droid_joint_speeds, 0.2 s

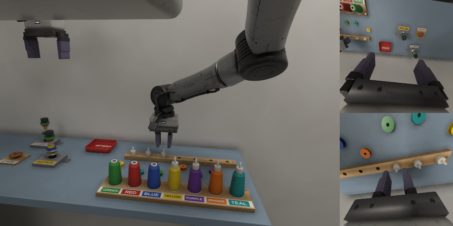R joints 61 13 -99 70 -114 67 -120, 514 -34 71, 0 0 -100, -7 100 0, 29. L joints 72 66 -74 127 -96 94 -121, 405 302 368, 0 0 -100, 0 100 0, 94. Torso joints 592. Base. Camera -161 -188 378, 94 19 -27, 20 -98 2

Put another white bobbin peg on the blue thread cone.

[-0.03, -0.03, -0.01, -0.07, 0.00, -0.04, -0.05, 0.69, 0.00, 0.00, 0.00, 0.00, 0.00, 0.00, 0.00, 0.00, -0.001, 0.000, 0.000, 0.00]
